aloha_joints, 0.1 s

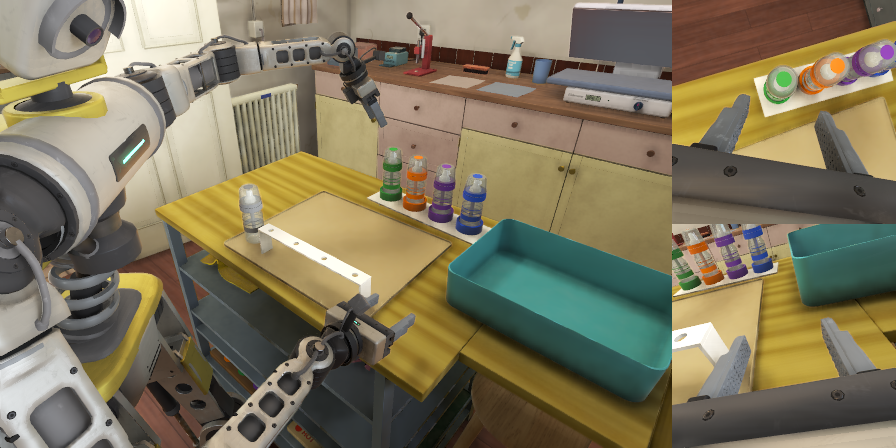R joints 19 22 -61 93 -41 -14 -110, 463 58 61, 71 68 -19, 69 -72 0, 72. L joints 97 78 -94 70 -93 65 6, 511 590 255, 46 11 -88, 23 -97 0, 66. Torso joints 460. Base. Camera 337 -503 603, 4 85 -53, 100 -6 -2
[1.697, 1.358, -1.647, 1.226, -1.615, 1.130, 0.113, 0.60, 0.335, 0.378, -1.070, 1.620, -0.711, -0.245, -1.922, 0.65, 0.460, 0.000, 0.000, 0.000]

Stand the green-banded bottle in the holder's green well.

done
